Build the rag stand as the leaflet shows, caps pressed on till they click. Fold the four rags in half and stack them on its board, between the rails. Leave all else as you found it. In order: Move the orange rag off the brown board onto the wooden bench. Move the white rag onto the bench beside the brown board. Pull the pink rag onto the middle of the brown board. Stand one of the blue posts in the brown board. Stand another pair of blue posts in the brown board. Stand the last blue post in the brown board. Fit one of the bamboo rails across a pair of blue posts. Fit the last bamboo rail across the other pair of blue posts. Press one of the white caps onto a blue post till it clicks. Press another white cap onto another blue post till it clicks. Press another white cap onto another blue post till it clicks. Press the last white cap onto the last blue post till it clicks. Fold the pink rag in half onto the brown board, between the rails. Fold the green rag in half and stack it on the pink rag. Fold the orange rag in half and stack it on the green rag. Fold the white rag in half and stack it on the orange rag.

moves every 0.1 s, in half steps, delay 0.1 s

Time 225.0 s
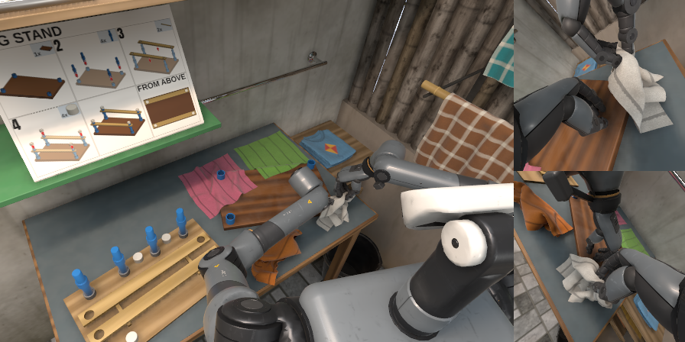C545 R589709430515599492414517548000t519546620i525560623m506551627r487549621e668642365 L562724436500600500455500411011t517467624i525440625m506440624r486440621e493679346

hold
R506500504
R510498503 L500538498
R512496503 Li500501500
R512494503
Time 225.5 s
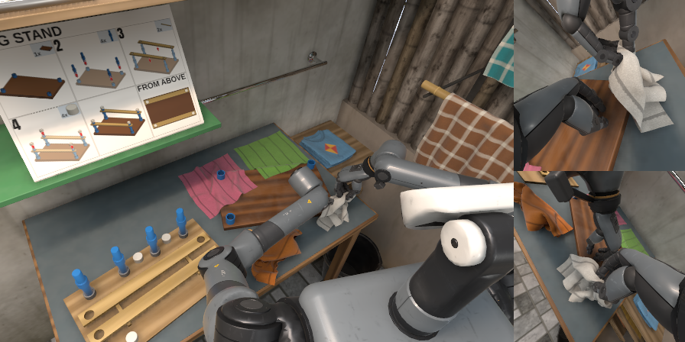C545 R589709430515599492414517548000t519546620i525560623m506551627r487549621e668642365 L562724436500600500455500411011t517467624i525440625m506440624r486440621e493679346

hold
hold
Lt503500500
Rr500499500
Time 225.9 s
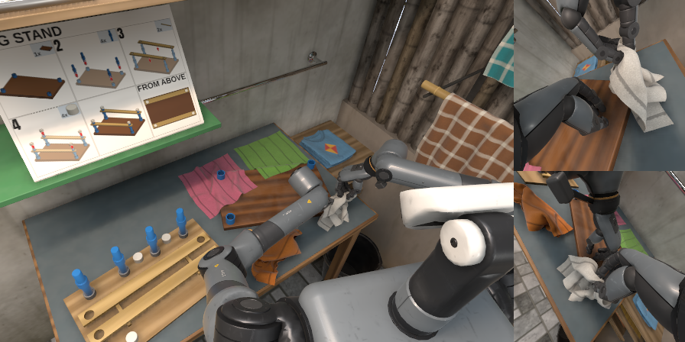C545 R590708430515599492414517548000t520546620i525561623m506551627r487548621e669641364 L562724436500600500455500411011t517467624i525441625m506440624r486440621e493679347

hold
R510498503 Li500499500
R510496501
R512494501 Lt503499500
R512494501
R512496503i499486495
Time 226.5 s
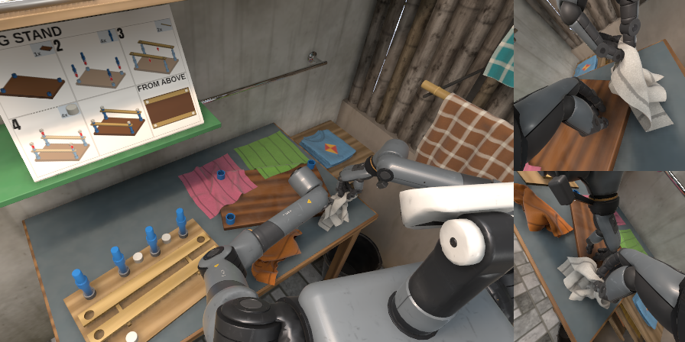C545 R590707430515599492414517548000t520548620i525562624m506551627r487548621e670641364 L562724436500600500455500411011t517467623i525440625m506440624r486440621e493679347

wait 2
Lt503498500
hold
Lt502498501
Li500499500
R512494503
R514492501 Lt502498500
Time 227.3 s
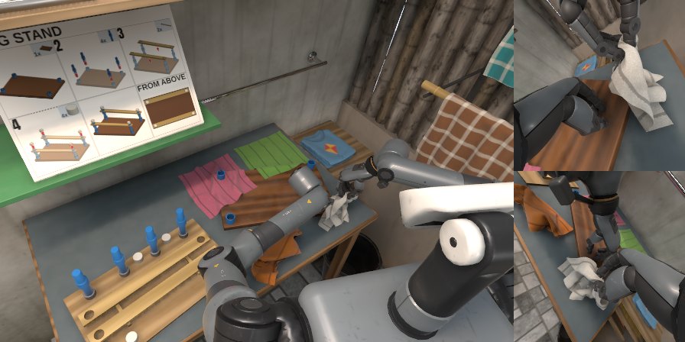C545 R591707430515599492414517548000t520548620i525562624m506551627r487548621e670641364 L562724436500600500455500411011t517467624i525440625m506440624r486440621e493679346

R514492501
R514492501 L498538496
hold
Lt503498500
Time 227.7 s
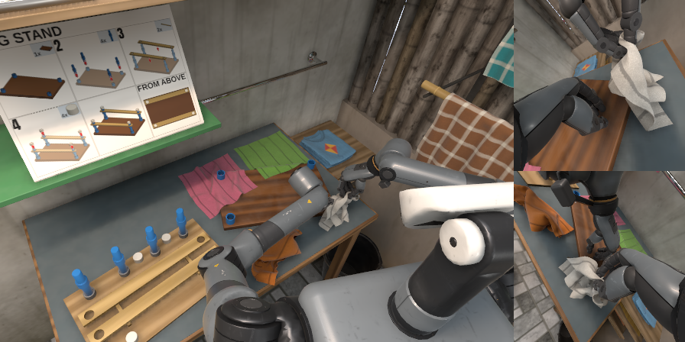C545 R592706429515599492414517548000t521550619i525565624m506549625r487548621e670640363 L562724436500600500455500411010t517466624i525439625m506440624r486440621e493679347

R508496504
hold
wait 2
R510494503
R512492501
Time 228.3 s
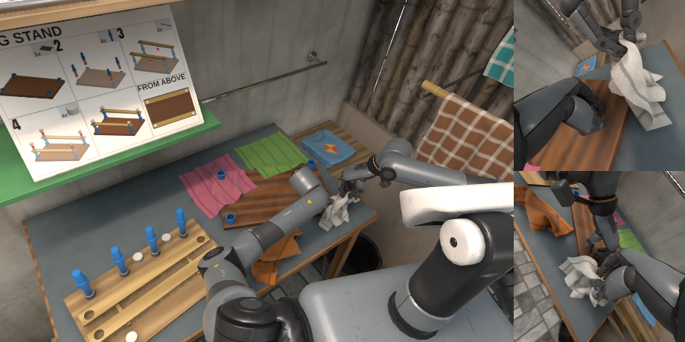C545 R592706429515599492414517548000t521550619i525565625m506548625r487548621e670639363 L562724436500600500455500411010t517466624i525439625m506440624r486440621e493679346

R514492501
R514490501 Lt503499500
hold
hold
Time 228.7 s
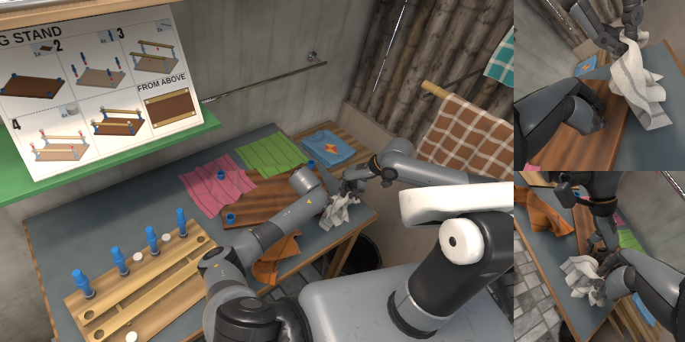C545 R592705428515599492414517548000t521551619i525567625m506547625r487548621e671639362 L562724436500600500455500411010t517466624i525439625m506440624r486440621e493679346

R514494503 L500536498i500501500
hold
R508496506
R506496504
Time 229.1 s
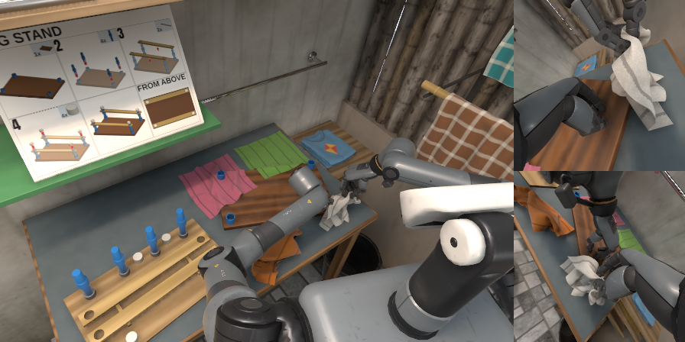C545 R593705428515599492414517548000t521551619i525566625m506547624r487548621e671638362 L562724436500600500455500411010t517467624i525440625m506440624r486440621e493679346

Lt502498500
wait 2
R510494505
R512492503
R512490503
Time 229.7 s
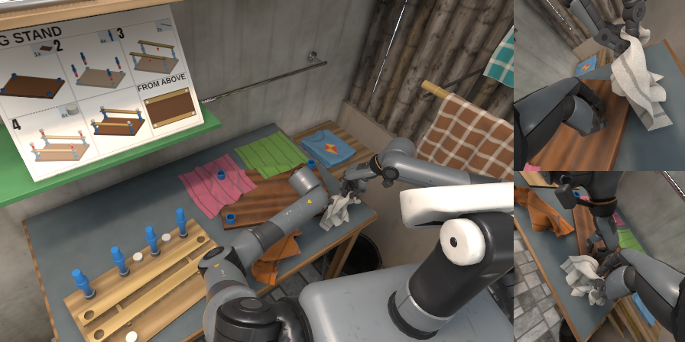C545 R593704428515599492414517548000t521551619i525566625m506547624r487548621e671638362 L562724436500600500455500411010t517467624i525440625m506440624r486440621e493679347

R514488503
Re504486496
hold
R512492503 Lt502497500i500499500
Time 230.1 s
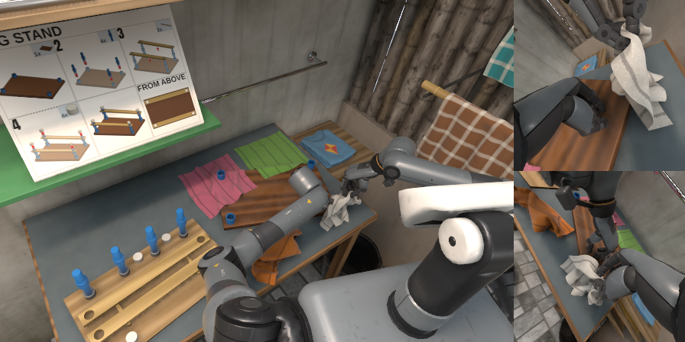C545 R593704428515599492414517548000t521551618i525567625m506547624r487548621e672637362 L562724436500600500455500411010t517467624i525440625m506440624r486440621e493679346

hold
hold
Li500500501
hold
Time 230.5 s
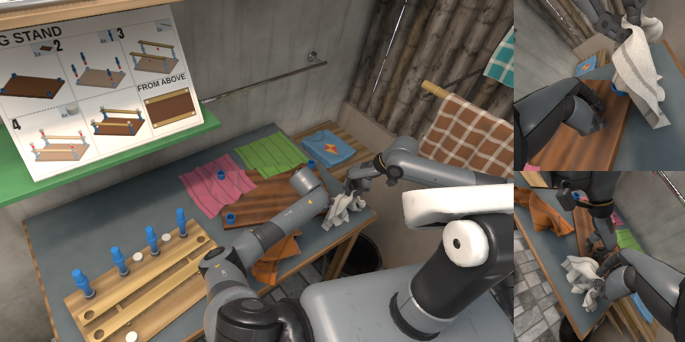C545 R595702427515599492414517548000t521551618i525565625m506546624r487548621e672636361 L562724436499600500455500411010t515466623i525440624m506440624r486440621e493679347

R500502506
L496538498t504497500
R504498504 Li500498500
R504496504 Lt505497500
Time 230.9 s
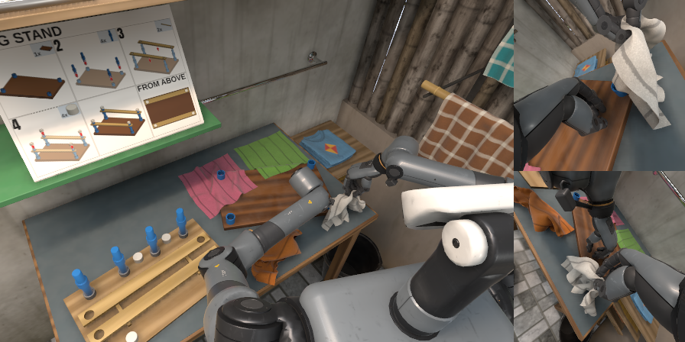C545 R595702428515598492414517548000t521551618i525565625m506546624r487548621e672636361 L562724436500600500455500411010t515467624i525441625m506440624r486440621e493679346

R506494504 L498538500
R508496504 Lt505498500
hold
hold
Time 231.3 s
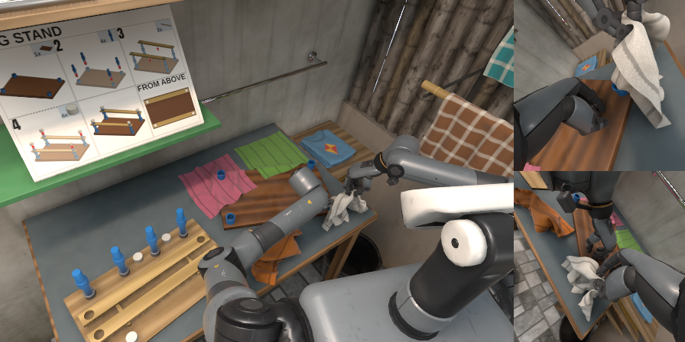C545 R595701427515598492414517548000t521551618i525565625m506546624r487548621e673635360 L562724436500600500455500411010t517466624i525440625m506440624r486440621e493679346

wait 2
Lt504498500
hold
R506498506
R508494504
R510492505
R510492505
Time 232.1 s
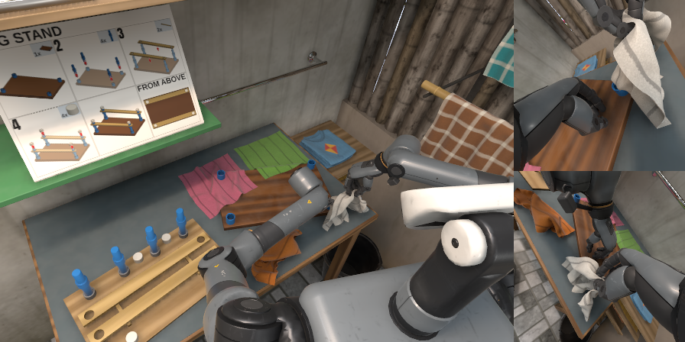C545 R595701427515598492414517548000t521551618i525566625m506546624r487548621e673635360 L562724436500600500455500411010t517466624i525440625m506440624r486440621e493679346

L500538498
R508494506
Lt504499500
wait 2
R510492505 Lt503498500
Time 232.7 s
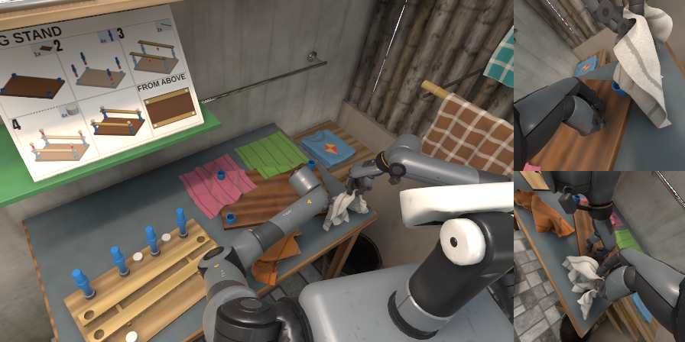C545 R596700427515598492414517548000t521551618i525566625m506546624r487548621e673634360 L562724436500600500455500411010t517467624i525440625m506440624r486440621e493679346

R510490503
R512488505
R512486505
hold
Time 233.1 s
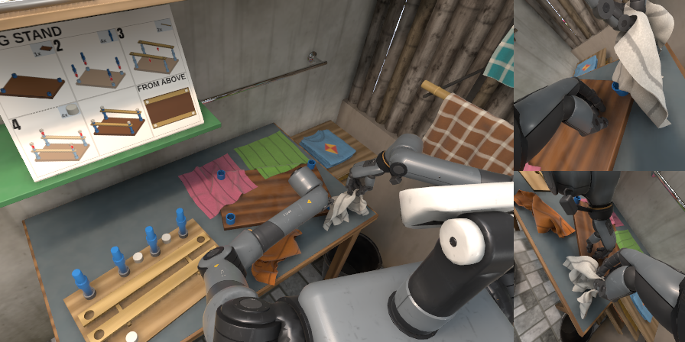C545 R596700427515598491414517548000t521551618i525566625m506546624r487548621e674634359 L562724436500600500455500411010t517467624i525440625m506440624r486440621e493679346

hold
hold
hold
L498536498
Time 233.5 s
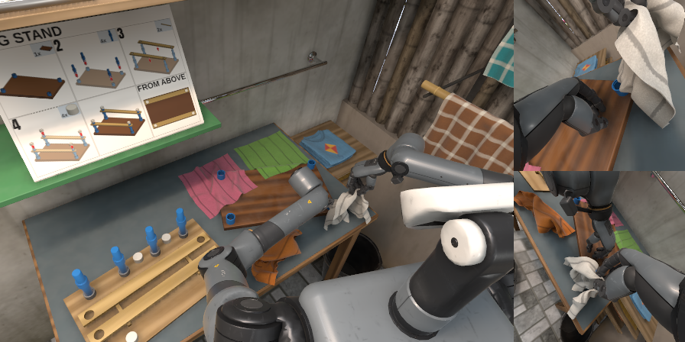C545 R597699426515598492414517548000t521551618i525566625m506546624r487548621e674633359 L562724436500600500455500411010t517467624i525440625m506440624r486440621e493679346

hold
hold
hold
R508492506
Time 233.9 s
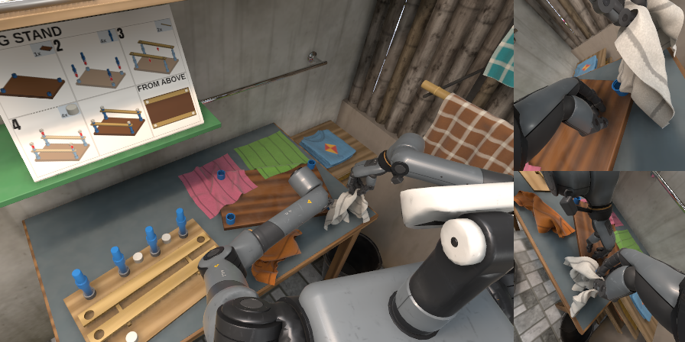C545 R597699426515598492414517548000t521551618i525566625m506546624r487548621e674633359 L562724436500600500455500411010t517467624i525440625m506440624r486440621e493679346

R510490505
R510488505
R510488505
R508490504
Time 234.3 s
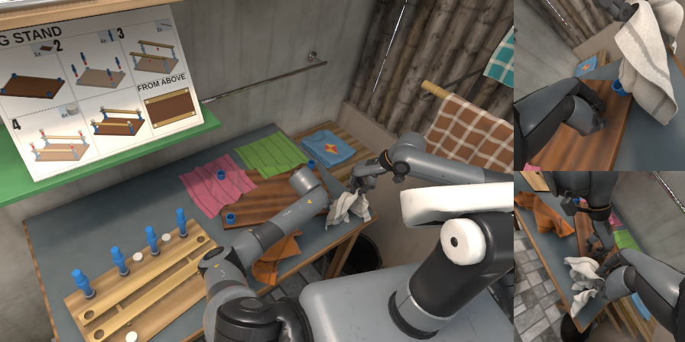C545 R598698426515598492414517548000t521551618i525566625m506546624r487548621e674632358 L562724436500600500455500411010t517467624i525440625m506440624r486440621e493679346

hold
hold
hold
Lt502498500
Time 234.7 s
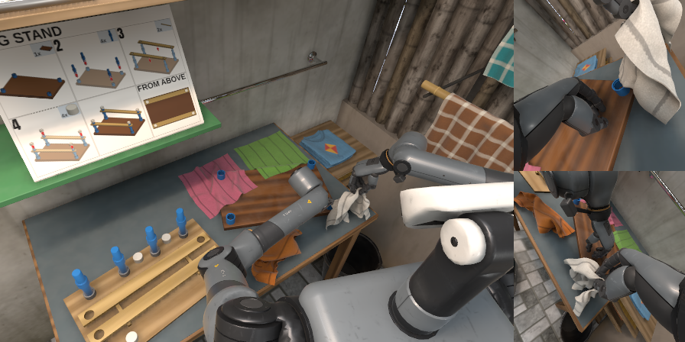C545 R598697426515598492414518548000t521551618i525566625m506546624r487548621e675632358 L562724436500600500455500411010t517467624i525440625m506440624r486440621e493679346

hold
hold
hold
hold
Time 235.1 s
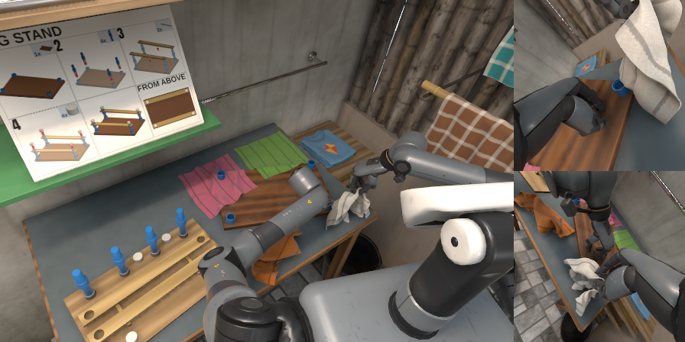C545 R598697426515598492414518548000t521551618i525566625m506546624r487548621e674632358 L562724436500600500455500411010t517467624i525440625m506440624r486440621e493679346

hold
hold
hold
hold
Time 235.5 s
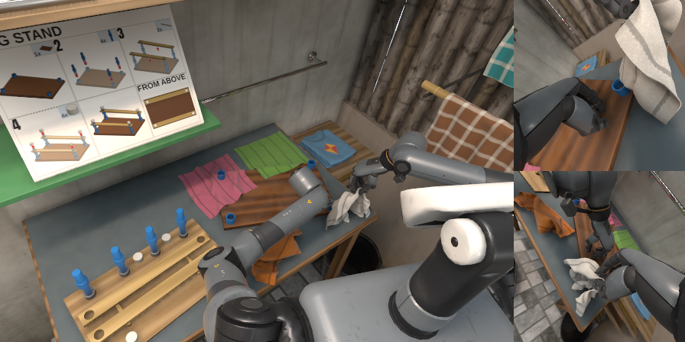C545 R598697426515598492414518548000t521551618i525566625m506546624r487548621e674632358 L562724436500600500455500411010t517467624i525440625m506440624r486440621e493679346

hold
hold
hold
R506490504
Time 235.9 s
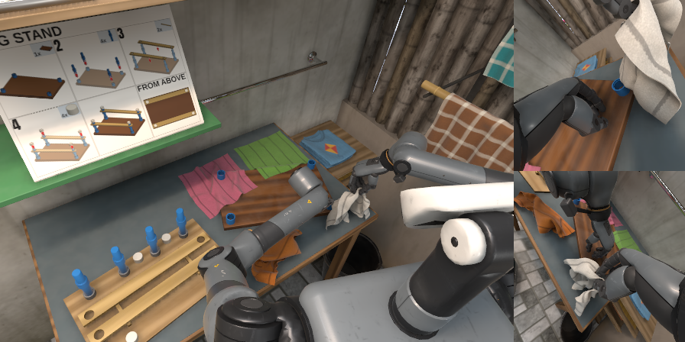C545 R598697426515598492414518548000t521551618i525566625m506546624r487548621e674632358 L562724436500600500455500411010t517467624i525440625m506440624r486440621e493679346

R506488504
R506484504
R508484504 Lt502497500
hold
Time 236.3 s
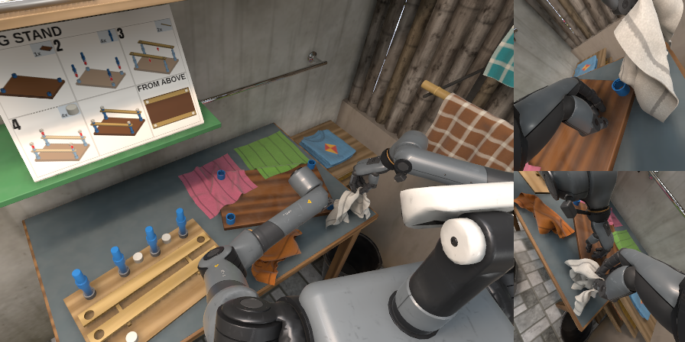C545 R598696426515598492414518548000t521551618i525566625m506546624r487548621e675631358 L562724436500600500455500411010t517467624i525440625m506440624r486440621e493679346

R504492504
hold
hold
hold
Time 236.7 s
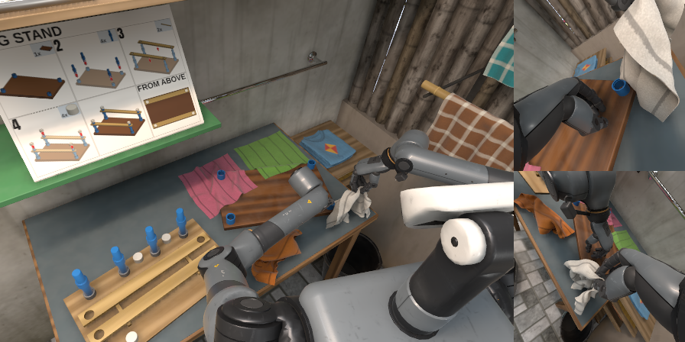C545 R598696426515598492414518548000t521551618i525566625m506546624r487548621e675631358 L562724436500600500455500411010t517467624i525440625m506440624r486440621e493679346

hold
hold
R504492506
R506490506
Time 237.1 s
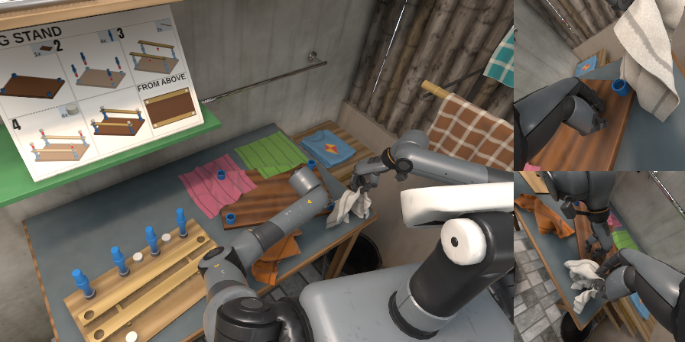C545 R598696426515598492414518548000t521551618i525566625m506546624r487548621e675631358 L562724436500600500455500411010t517467624i525440625m506440624r486440621e493679346

R506486504 Lt501498500
R506484504
R508482504
hold
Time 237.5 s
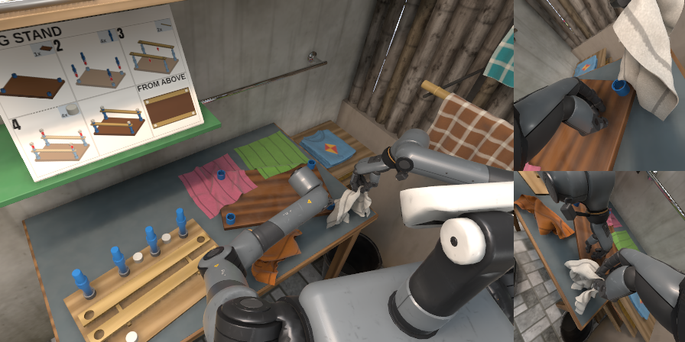C545 R599694426516598492414518548000t521551618i525565625m506546624r487548621e675630357 L562724436500600500455500411010t517467624i525440625m506440624r486440621e493679346

hold
hold
hold
hold
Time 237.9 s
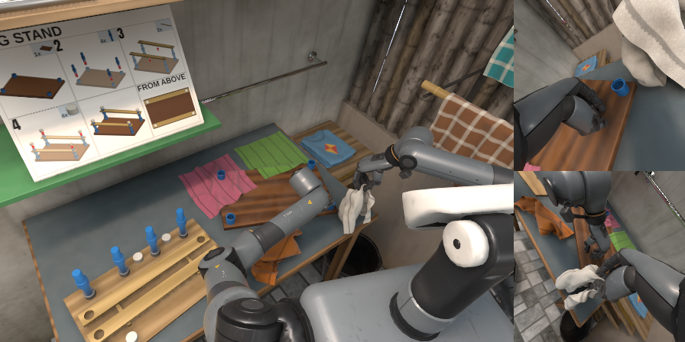C545 R599692425515598492414517548000t521550618i525565625m506546624r487548621e675629357 L562724436500600500455500411010t516466624i525440625m506440624r486440621e493679346

Lt503499501
R499506510
R499508512 Li500500499
R499508512 Li500500499
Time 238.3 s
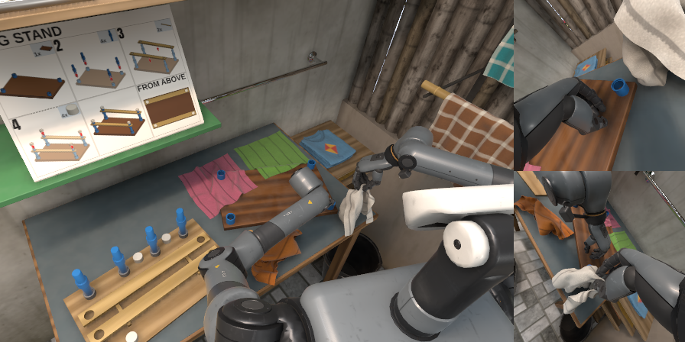C545 R599693426515599492414517548000t521550618i525565625m506546624r487548621e675630357 L562724436500600500455500411010t516466624i525439625m506440624r486440621e493679346

Lt504500500i500501500
Lt504501500i500500501
hold
hold
